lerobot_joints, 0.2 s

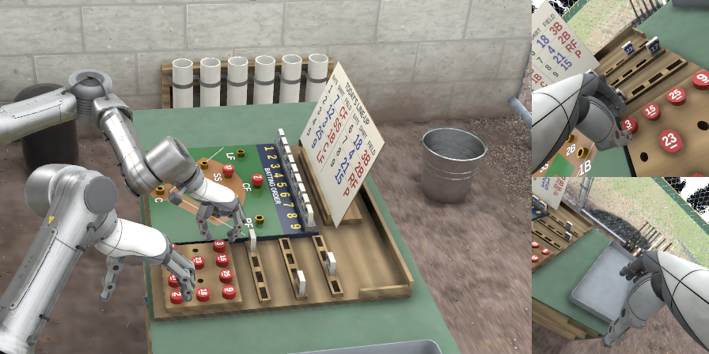R joints 82 88 -35 111 -88 97 -135, 493 -302 1190, 0 0 -100, 100 0 0, 104, tips 9 -10 133, 25 112 135, 7 113 135, -11 113 131. L joints 74 56 -72 117 49 -77 81, 675 143 917, 0 0 -100, -100 0 0, 35, tips 14 -25 134, 26 -76 135, 7 -76 135, -11 -44 71. Torso joints 621. Base. Camera 474 -1216 2039, 18 80 -57, 98 -18 5
{"right_j1.pos": 82.4, "right_j2.pos": 88.0, "right_j3.pos": -35.5, "right_j4.pos": 110.7, "right_j5.pos": -87.9, "right_j6.pos": 96.7, "right_j7.pos": -135.4, "right_grip.pos": 100, "right_thumb_x.pos": 8.8, "right_thumb_y.pos": -10.0, "right_thumb_z.pos": 133.1, "right_index_x.pos": 24.9, "right_index_y.pos": 112.3, "right_index_z.pos": 134.9, "right_middle_x.pos": 6.5, "right_middle_y.pos": 112.7, "right_middle_z.pos": 135.3, "right_ring_x.pos": -11.4, "right_ring_y.pos": 113.1, "right_ring_z.pos": 131.3, "left_j1.pos": 73.9, "left_j2.pos": 55.6, "left_j3.pos": -72.4, "left_j4.pos": 116.7, "left_j5.pos": 49.2, "left_j6.pos": -77.4, "left_j7.pos": 81.4, "left_grip.pos": 33, "left_thumb_x.pos": 14.5, "left_thumb_y.pos": -25.4, "left_thumb_z.pos": 133.7, "left_index_x.pos": 25.8, "left_index_y.pos": -76.4, "left_index_z.pos": 135.2, "left_middle_x.pos": 7.1, "left_middle_y.pos": -76.1, "left_middle_z.pos": 135.3, "left_ring_x.pos": -10.8, "left_ring_y.pos": -43.6, "left_ring_z.pos": 71.1, "t1.pos": 620.8, "forward.pos": 0.0, "left.pos": 0.0, "turn_left.pos": 0.0}

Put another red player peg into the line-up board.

{"right_j1.pos": 82.4, "right_j2.pos": 88.0, "right_j3.pos": -35.5, "right_j4.pos": 110.7, "right_j5.pos": -87.9, "right_j6.pos": 96.7, "right_j7.pos": -135.4, "right_grip.pos": 100, "right_thumb_x.pos": 8.8, "right_thumb_y.pos": -9.9, "right_thumb_z.pos": 133.1, "right_index_x.pos": 24.9, "right_index_y.pos": 112.2, "right_index_z.pos": 134.9, "right_middle_x.pos": 6.5, "right_middle_y.pos": 112.7, "right_middle_z.pos": 135.4, "right_ring_x.pos": -11.4, "right_ring_y.pos": 113.0, "right_ring_z.pos": 131.4, "left_j1.pos": 72.6, "left_j2.pos": 55.2, "left_j3.pos": -73.0, "left_j4.pos": 116.6, "left_j5.pos": 47.6, "left_j6.pos": -76.9, "left_j7.pos": 81.8, "left_grip.pos": 33, "left_thumb_x.pos": 14.0, "left_thumb_y.pos": -24.9, "left_thumb_z.pos": 133.8, "left_index_x.pos": 25.8, "left_index_y.pos": -75.9, "left_index_z.pos": 135.2, "left_middle_x.pos": 7.1, "left_middle_y.pos": -76.0, "left_middle_z.pos": 135.3, "left_ring_x.pos": -10.8, "left_ring_y.pos": -43.4, "left_ring_z.pos": 70.9, "t1.pos": 620.8, "forward.pos": 0.1, "left.pos": 0.0, "turn_left.pos": 0.0}
